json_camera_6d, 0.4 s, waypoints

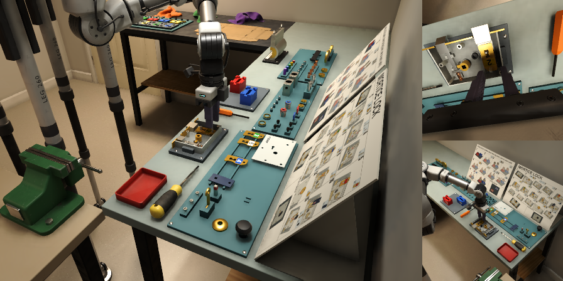R 4 -60 940, 2 83 56, 44 -51 74, 31. Camera 529, -2 -83 -56
{"arm": {"position": [0.004, -0.060, 0.940], "rotation": [-0.899, -0.231, 0.372, 0.438, -0.510, 0.741], "gripper": 0.031}}

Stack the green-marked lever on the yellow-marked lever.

{"arm": {"position": [0.113, -0.047, 0.930], "rotation": [-0.899, -0.231, 0.372, 0.438, -0.510, 0.740], "gripper": 0.031}}
